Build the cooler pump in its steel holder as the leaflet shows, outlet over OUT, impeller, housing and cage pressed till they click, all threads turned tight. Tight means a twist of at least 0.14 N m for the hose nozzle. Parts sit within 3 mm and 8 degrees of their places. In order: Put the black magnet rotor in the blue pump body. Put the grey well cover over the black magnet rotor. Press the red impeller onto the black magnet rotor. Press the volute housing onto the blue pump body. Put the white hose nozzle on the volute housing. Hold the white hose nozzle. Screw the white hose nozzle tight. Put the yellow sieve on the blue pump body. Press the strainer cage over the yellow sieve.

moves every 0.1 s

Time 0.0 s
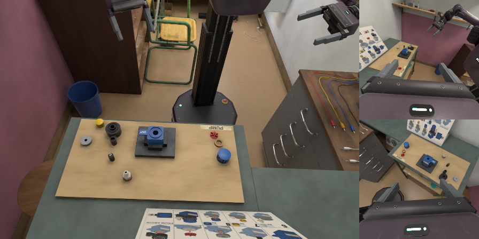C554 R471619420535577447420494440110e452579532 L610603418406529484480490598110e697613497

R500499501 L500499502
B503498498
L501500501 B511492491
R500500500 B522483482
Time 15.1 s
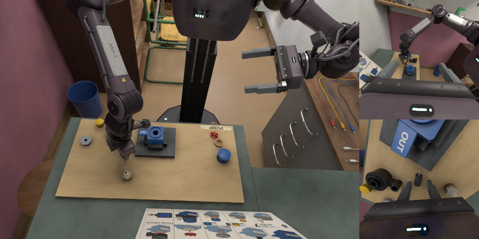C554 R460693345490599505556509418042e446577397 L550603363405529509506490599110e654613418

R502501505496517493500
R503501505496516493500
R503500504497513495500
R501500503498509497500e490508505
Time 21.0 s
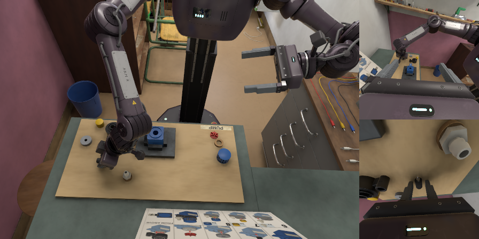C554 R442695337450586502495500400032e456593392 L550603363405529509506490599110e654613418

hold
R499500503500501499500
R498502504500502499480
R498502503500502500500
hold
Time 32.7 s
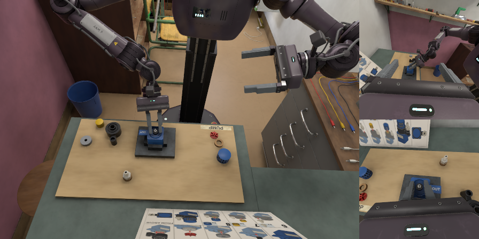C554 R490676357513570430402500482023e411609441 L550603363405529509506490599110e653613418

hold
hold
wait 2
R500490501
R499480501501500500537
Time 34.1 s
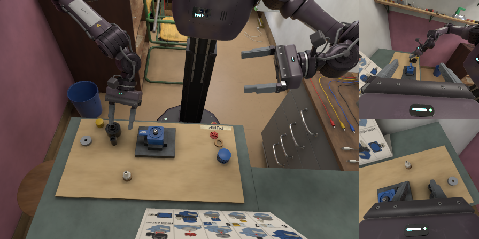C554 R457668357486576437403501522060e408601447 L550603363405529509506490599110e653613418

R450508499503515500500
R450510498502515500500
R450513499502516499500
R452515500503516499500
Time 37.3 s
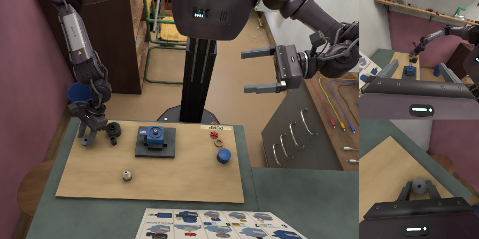C554 R422694356463581454423500563040e408605447 L550603363405529509506490599110e653613418

hold
hold
hold
R502487501500498500500
R506474501500496500500
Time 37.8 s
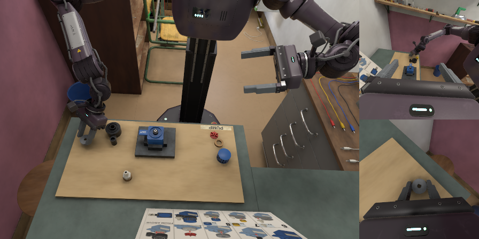C554 R422690356464581454421500562040e408604448 L549603363405529509506490599110e653613418

R518464501500493500500
R530461502500490500500
R540464502500488500500
R547469502500487500500
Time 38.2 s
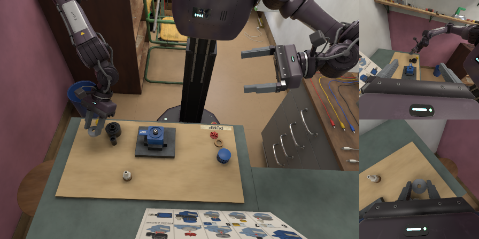C554 R436675356472581448412500548040e407601449 L550603363405529509506490599110e653613418

R551475502500487500500
R553480503500487500500e509503475
R554483503500487500500
R554486503500487500500
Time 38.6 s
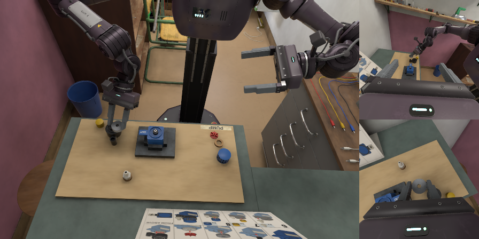C554 R460666357482581443405500530040e410602440 L550603363405529509506490599110e653613418

R555489504501487500500
R556491504500486500500e520504464
R553495504500486500500e518494466
R547500504500486500500e516491472
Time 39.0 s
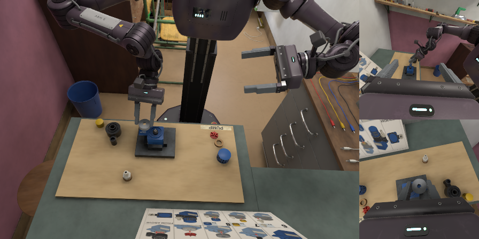C554 R483664357494581441400500509040e417603425 L550603363405529509506490599110e653613418

R532505503500489499500
R517509502500492499500
R506506502500495500500
hold
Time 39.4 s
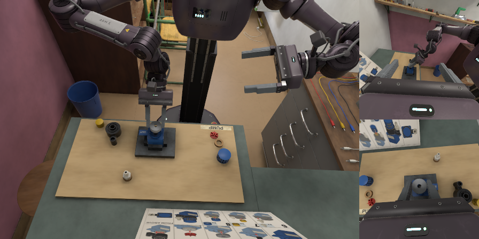C554 R490667358501581441400500499040e419603421 L550603363405529509506490599110e653613418

hold
R500500501
hold
R500502501
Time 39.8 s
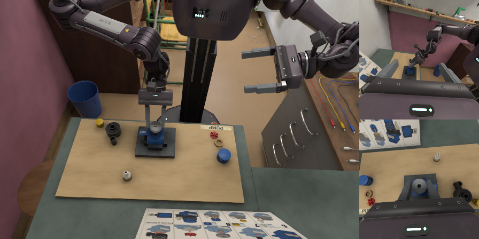C554 R490667358501581441400500499040e419603422 L550603363405529509506490599110e653613418

R499505502
R499511502
R499516502
R499516502
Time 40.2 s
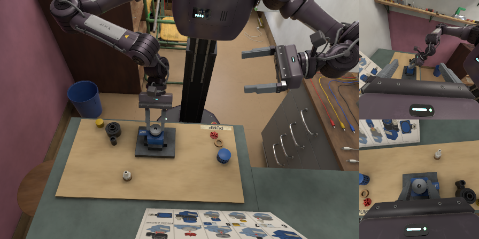C554 R490673358500581441400500499040e419605423 L550603363405529509506490599110e653613418

R499512501
R500506501
hold
hold
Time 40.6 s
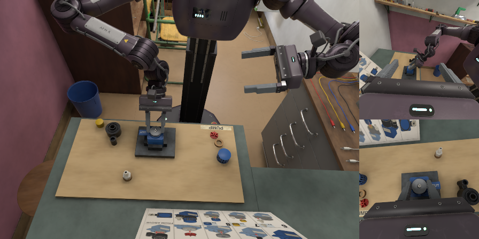C554 R490675358501581441400500499040e418607424 L550603363405529509506490599110e653613418

R500500502500500500512
hold
R500499501
hold
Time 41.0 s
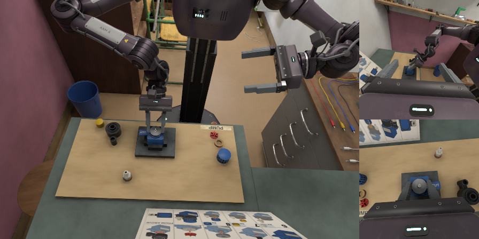C554 R490675358500581441400500499047e418607424 L550603363405529509506490599110e653613418

hold
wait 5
R499500501
hold
hold
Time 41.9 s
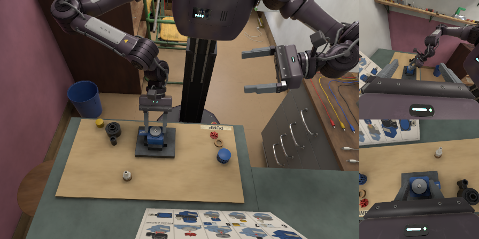C554 R490675358500581441400500499052e418607424 L550603363405529509506490599110e653613418

hold
R501489502
R504480502499498499500
R516479504498496499500
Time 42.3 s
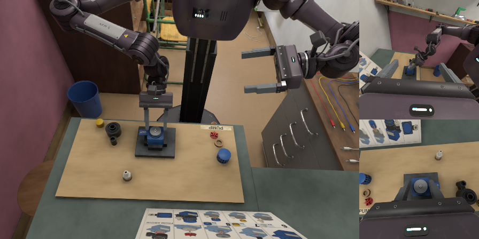C554 R491670358502580440400500497052e418605423 L550603363405529509506490599110e653613418

R528483507498494500500
R540489509497493500500
R547495510497493500500
R549501512497493500500e536506467
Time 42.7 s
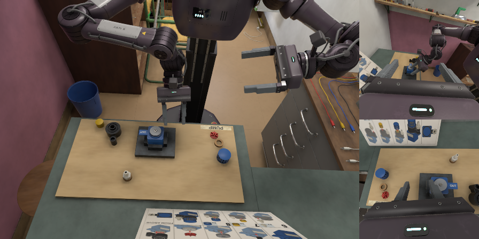C554 R510666362509578438401500486052e427607413 L550603363405529509506490599110e653613418

R549504512497494500500e538499466
R547507511497494499500e539500473
R547510512497493499500e538507479
R546513512498493499500
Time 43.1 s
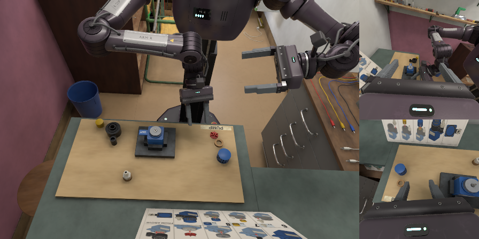C554 R531671366516575436403500476052e444609400 L550604363405529509506490599110e653613418

R544515512498493499500
R538517511497494499500
R532518509497494499500e517510497
R521517507498495499500e508502498
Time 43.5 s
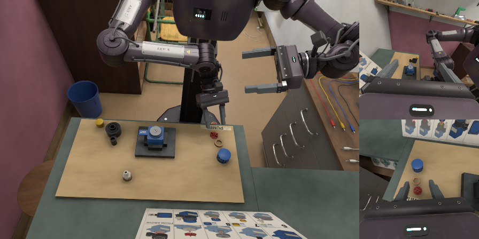C554 R548679369522573435405500468052e457615396 L550603363405529509506490599110e653613418

R510514504499496499500
R503507502
hold
R499500501
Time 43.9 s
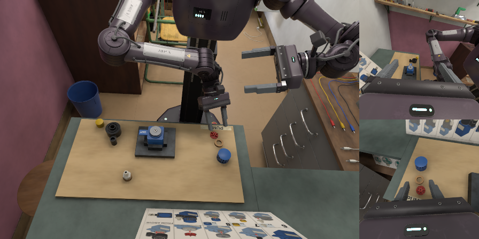C554 R549682369524572435406500465052e458613395 L550603363405529509506490599110e653613418

hold
hold
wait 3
R498499502
hold
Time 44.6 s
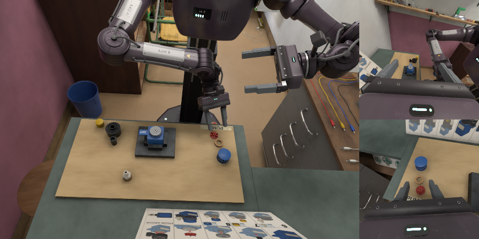C554 R549682370524572435406500465052e457613395 L550603363405529509506490599110e653613418

R499499501
hold
hold
R499508501
R499519501
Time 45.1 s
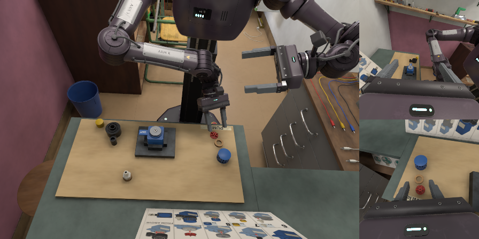C554 R549685369524572435406500465052e457613395 L550603363405529509506490599110e653613418

R499524501
R499524501
R499519501
R499513501
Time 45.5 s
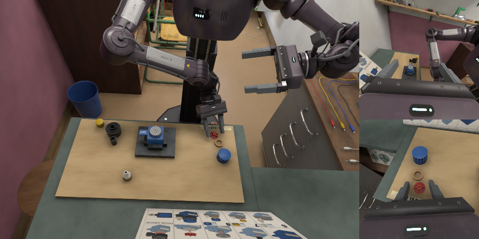C554 R549694369524572435406500465052e460611394 L550603363405529509506490599110e653613418

R499506502
hold
R499500501500501500500
R499500501500501500473
